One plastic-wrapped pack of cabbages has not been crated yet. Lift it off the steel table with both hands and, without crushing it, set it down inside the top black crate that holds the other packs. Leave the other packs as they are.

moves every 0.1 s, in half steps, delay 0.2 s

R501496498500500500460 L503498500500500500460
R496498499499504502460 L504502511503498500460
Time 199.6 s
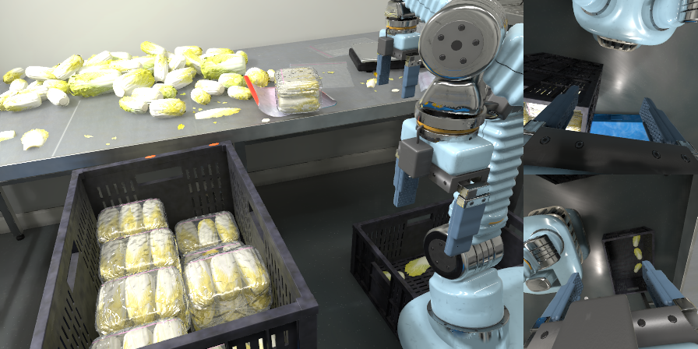C531 R574583475500600500470500595094e600560410 L549582350500600500530500405094e609562314

R487502500495510506460 L509510529508494496460
R475506507492520511460 L515520554513490492462
R463508510491528516473 L520528577518486489500
R456506515490532517500 L519530592521484488500
R454504518488534519500 L517530595522484487500
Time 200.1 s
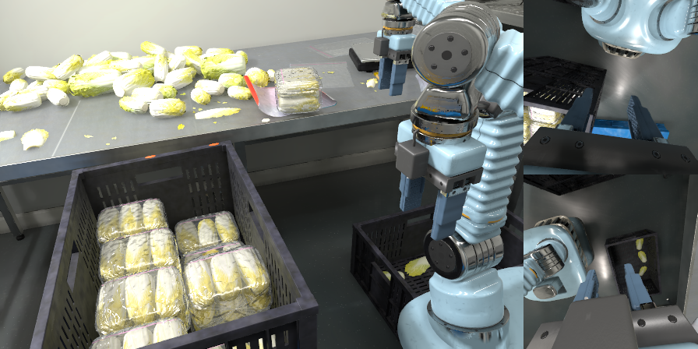C531 R570584476495600496479502598036e599560411 L551585357504600506535504406054e609562314

R456502522486534519500 L514526592525482486500
R454500525486536519500 L512524591525482486500
R456496529488536519500 L508520590525482486500
R455494534488536519500 L505518591524482485500
R458492536488534519500 L500514587524482488500
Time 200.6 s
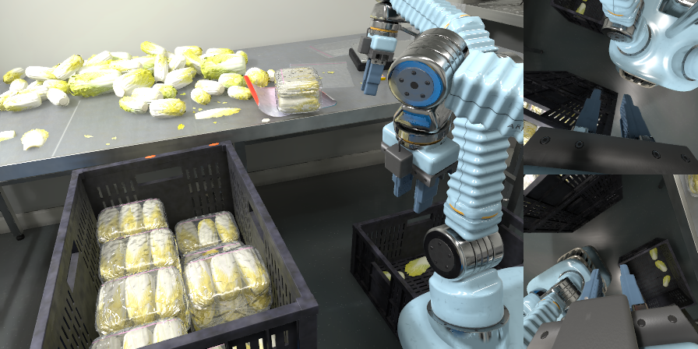C531 R558585482478597490507512599030e596561418 L555593380513596525549516414032e608563319

R459490539488534519500 L498514586524482488500
R459488542490534520500 L497510585524482488500
R458488546490534520500 L494510585525482486500
R460486550489534522500 L491506586525482486500
R461484553489536522500 L490504584525482486500
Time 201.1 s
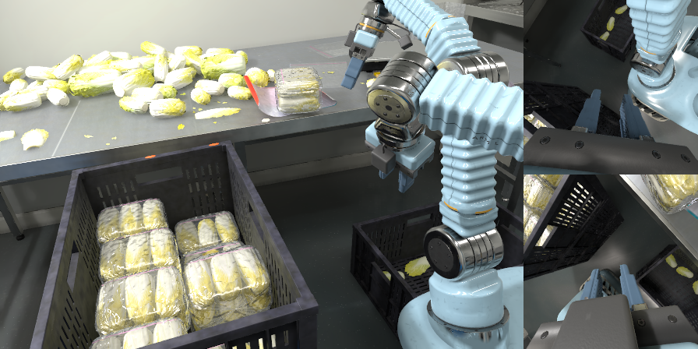C531 R547584492460591490533524591030e592562427 L555597402518587545563525427032e604564325

R464482555488536519500 L490502584524484488500e485512534
R463482557488534519500 L486500582524482488500
R463482560490534520500 L485500584524482488500
R465482561489534522500 L485500581524482488500
R468482563489534522500 L484498578524482488500
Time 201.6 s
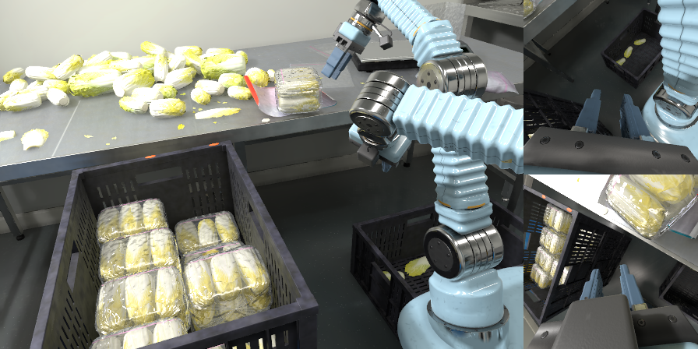C531 R537581506444582496553540575030e589565437 L552599423520574564576529442032e600567332

R468484566489534522500 L482498578525482486500
R468484566490536520500 L480496580525482486500
R471482566490536520500 L480496577524482488500
R473482567489534522500 L482494578524482488500
R473486567489532522500 L480496577524482488500
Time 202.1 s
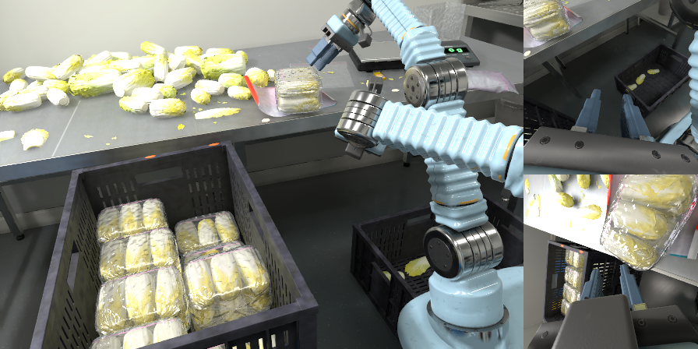C531 R529577522431572507564556553030e585570447 L548599443517558580587529460032e595571339

R473488567489534522500 L480496577525482486500
R474488568487534520500 L482496578525482486500
R474490568487534520500 L482494578525482486500
R477494568487534520500 L483496577524480488500
R475496564488534523500 L484498575524480488500
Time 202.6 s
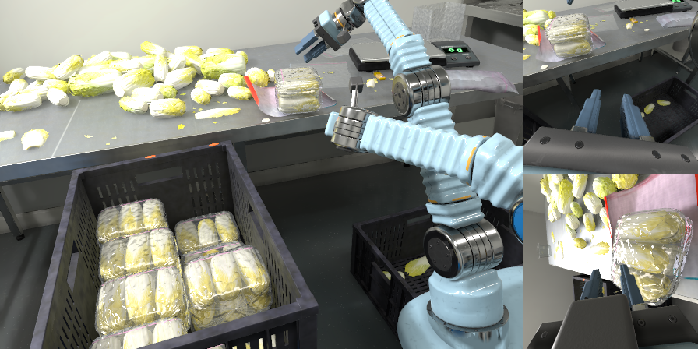C531 R522575539423561521564571527030e582577457 L543599462510540591595524479032e590577347

R477500565486532522500 L484498575525482486500e487540548
R478504563487532520500 L484500578525482486500
R478508563487532520500 L487502578525482486500
R477508558486534522500 L490502577526480489500
R477512555484534521500 L488504576525480486500
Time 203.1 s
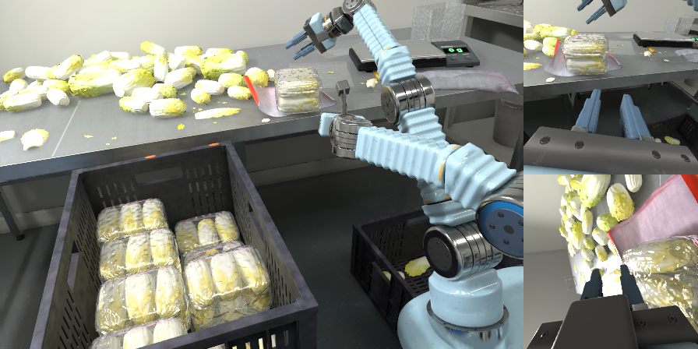C531 R516576556422551537555584501030e579585466 L539600482500521598599514497032e587586358

R479516549486530519500 L492506571524482488500
R483516540488524516500 L494506558520486490500
R487512528490518513500 L498504543515488494500
R491508518494514508500 L500502530511492496500
R496504512496508505500 L501500518507494498500
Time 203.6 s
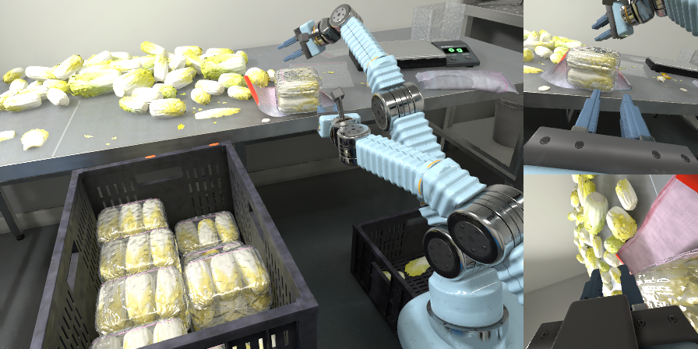C531 R511580568425544550539590479030e575591470 L537602499487504599599503513032e584600370

hold
hold
hold
hold
hold
R504496495 L504496495
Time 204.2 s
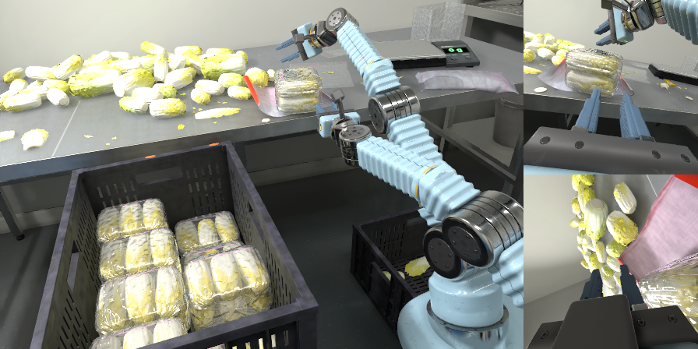C531 R509581570426543552535590475030e574593472 L537602503484500599599500516032e584606374

R506496495 L506496495
hold
hold
R502496497
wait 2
R501504496497502498500
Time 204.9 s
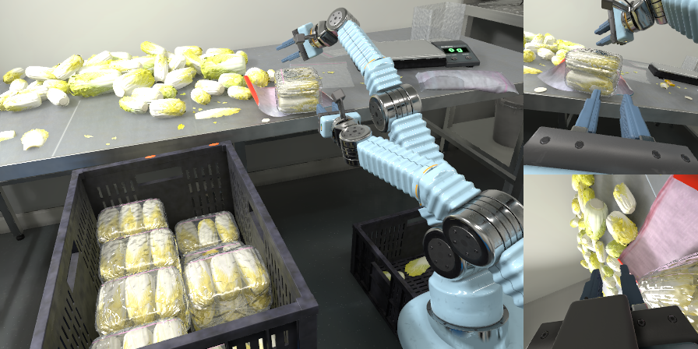C531 R510581570426543552535590475030e574592471 L537602502484501599599500516032e584605373

R502512494495504494500
R500522493493504490500
R500526490491504488500
R501524488493502490500
R505518484496500492500
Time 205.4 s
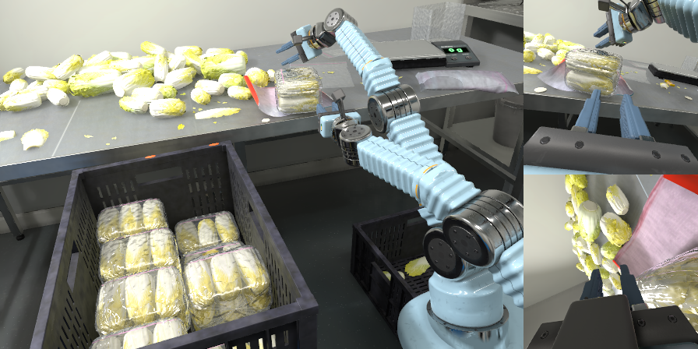C531 R510585569430548552539588471030e573592471 L537602502484500599599500516032e584605373

R510510480498492496500
R512504477498484499500
R516502475500478500500 L502498497
R517500470500476500500
R518498469500474500500
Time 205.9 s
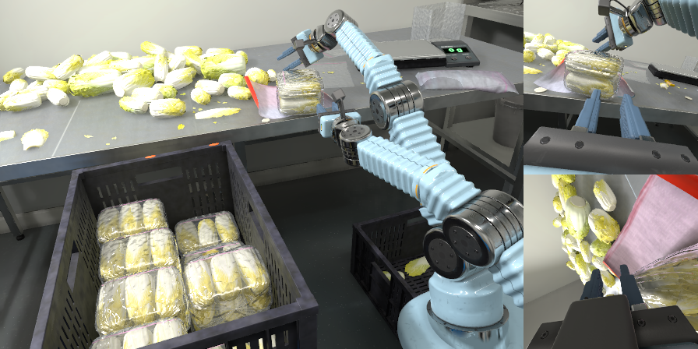C531 R511588566429553547544585471030e573589468 L537602502484500599599500516032e584605373

R521498471500474500500
R519500477500478500500
R517498480500484500500
hold
R506498492498496499500
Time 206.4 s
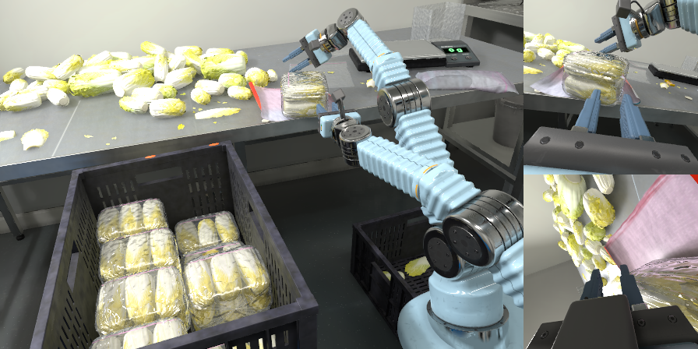C531 R514588560421552533549585481030e578588468 L537602502484500599599500516032e584605373

hold
hold
hold
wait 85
R510492503502496507500
R517486508504490515514 L503498500503498500500
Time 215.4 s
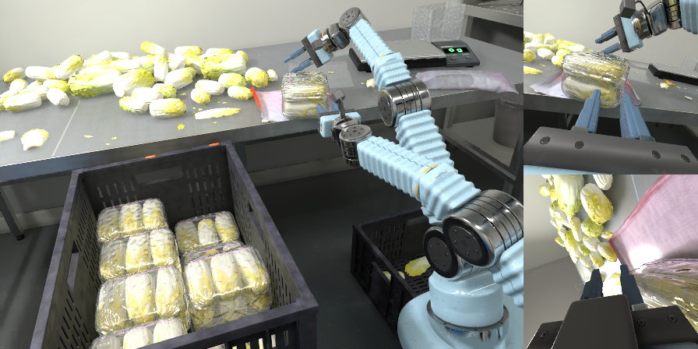C531 R515588559421553530550585481030e578588469 L537602502484500599599500516032e584605373

R525482513505484524500 L502498504504496501500
R527484517509480529529 L501502508504494501500
R525490516509478534500 L502500511506494502500
R520496513508478536535 L500500513506492502500
R514504511508478536500 L500502513508492503500
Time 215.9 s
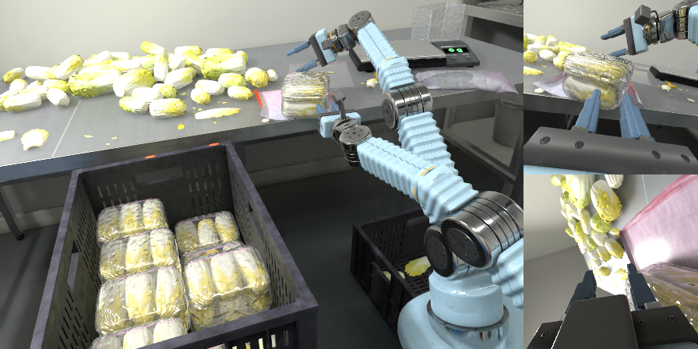C531 R519586561412541524539591489057e583593474 L537602503481498598598500519032e584606374

R510510507507478535513 L499504514508490503500
R502516501504480535500 L498504513509490502500
R495512494503480537500 L500502513507492500500
R488500483502482534500 L500498507506492502500
R488502483501484526500 L501498508506492502500
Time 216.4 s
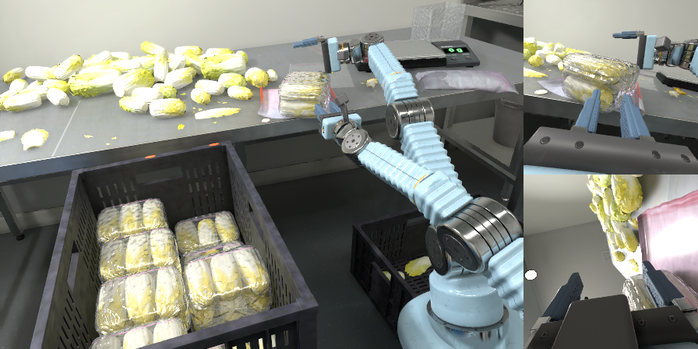C531 R521587564401512508512599499094e588605483 L536604508474492596597500526032e585612378

R492500481499488512500 L501498506
R497500480500492500500 L503500502
R501496478501496496500 L503498500502498501500
R502496477 L503498500
R504494478 L503496500
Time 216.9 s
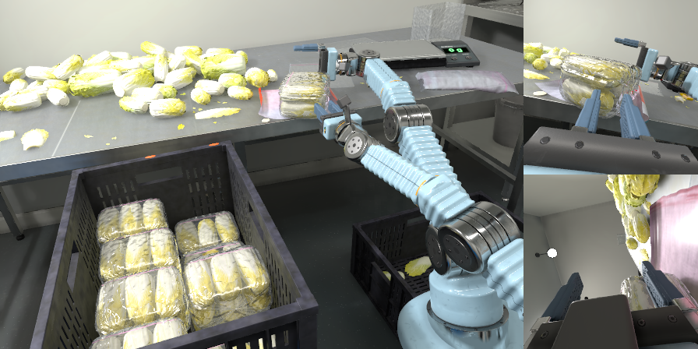C531 R518588560400495497495600500094e587609485 L536604510470489595595500530032e587617382

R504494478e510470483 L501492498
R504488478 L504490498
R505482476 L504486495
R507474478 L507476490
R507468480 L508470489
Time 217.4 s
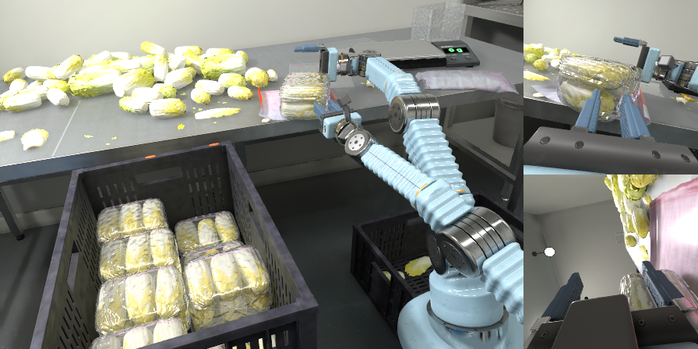C531 R519588557400496497496600501094e589600480 L535603511469488594595500531032e588621383

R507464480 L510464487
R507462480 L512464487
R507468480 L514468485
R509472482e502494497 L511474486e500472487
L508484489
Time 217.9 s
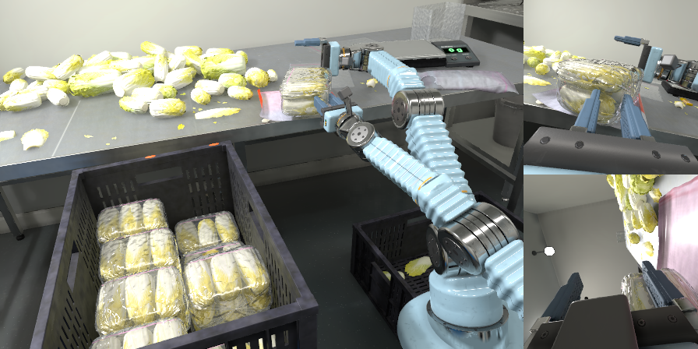C531 R519582554400497497497600502094e590595477 L536598509469489594595500532034e588617382

R504486488
R502494491
hold
hold
L508494496
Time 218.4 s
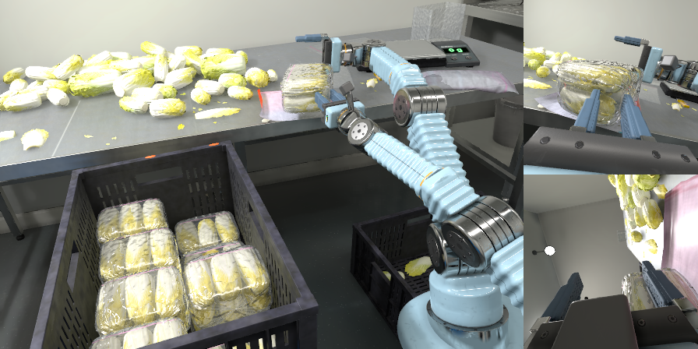C531 R520580553400497497497600502094e590594476 L536595508469489594595500531034e587613380

hold
hold
hold
hold
hold
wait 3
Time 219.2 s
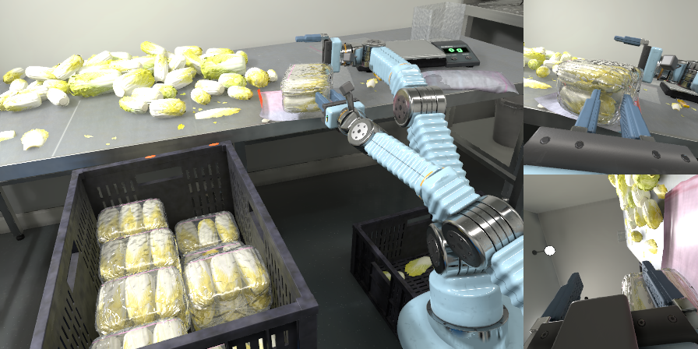C531 R520580553400497497497600502094e590594476 L536595508469489594595500531033e588612380

hold
hold
hold
hold
hold
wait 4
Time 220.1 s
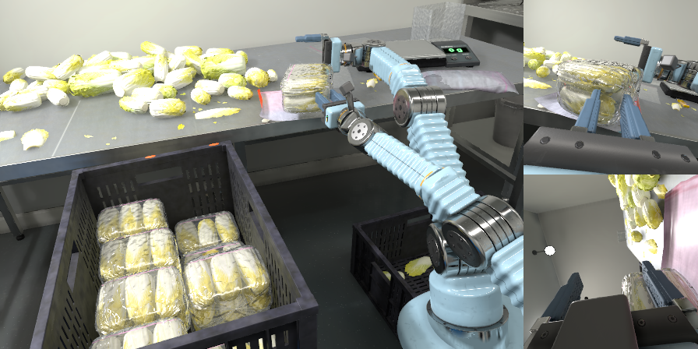C531 R520580553400497497497600501094e590594476 L536595508469489594595500531032e588612380

hold
hold
hold
hold
hold
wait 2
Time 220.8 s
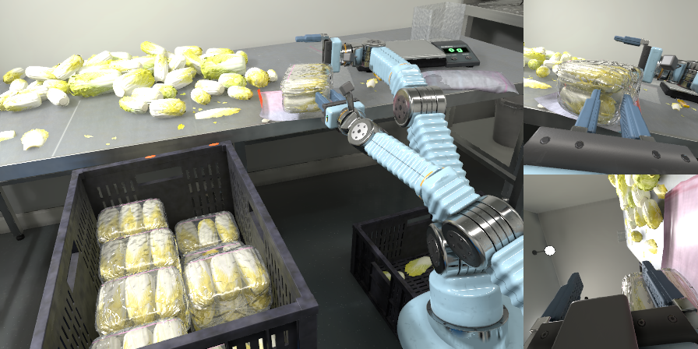C531 R520580553400497497497600501094e590594476 L536595508469489594595500531033e588612380

hold
hold
hold
hold
hold
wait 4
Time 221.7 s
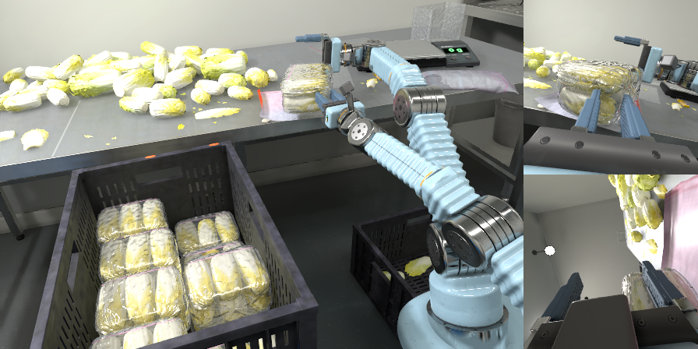C531 R520580553400497497497600501094e590594476 L536595508469489594595500531033e588612380

hold
hold
hold
hold
hold
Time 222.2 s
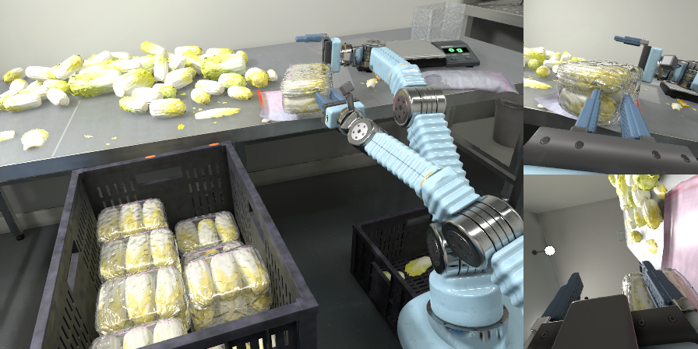C531 R520580553400497497497600501094e590594476 L536595508469489594595500531033e588612380

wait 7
R498492486 L504494491500502500500
R496492479 L499494484498502499500
R487490468 L491494476496500499500
R481490461 L484496468491500498500
R475490454497496500500 L479496462490500497500e454486461
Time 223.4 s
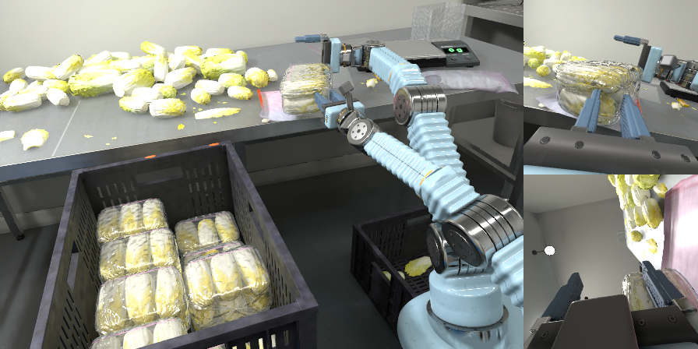C531 R519580552400497497497600501094e590592475 L536595507469490595595500531033e587611378

R473492450 L477494458490500497500e436502452
R468492446497496498500 L475490454490500497500e437506451
R457490431497494498500 L467490438486498495500e440496443
R442490414497492498500 L457490423482498494500e446486435
R433490403498492496500 L450492413479496494500e450486433
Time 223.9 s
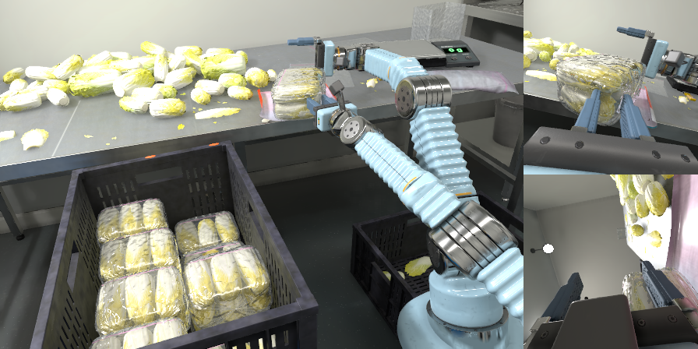C531 R513580543400497496497600502094e588584466 L529596499467500595595500533032e576607369

R430490400498492496500 L450492413479496494500e458488439
R433492403498490496500 L450492416482496494500e468492446
R432492404496488495500 L448490419483494492500e476492455
R430492403498488493500 L448492419485492494500
R430492403499488494500 L450492420485492494500
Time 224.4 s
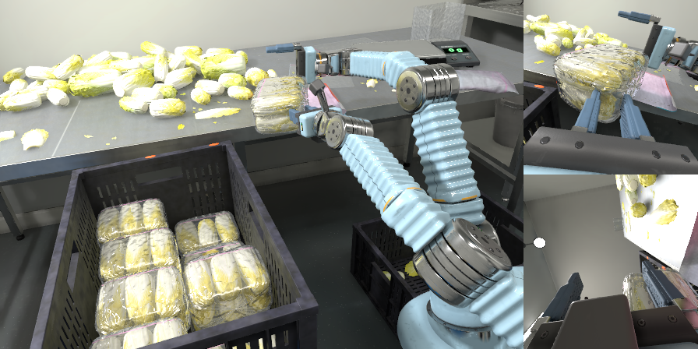C531 R497579523400499491499600503094e584574453 L516595479464518592593500537032e565603352

R431492402499488494500 L450494420484492495500
R430494403500488493500 L450494423485492494500
R430494403500488493500 L448494422486490495500
R431496402500488493500 L448496422488490493500
R433496403499488494500 L449496425489490494500
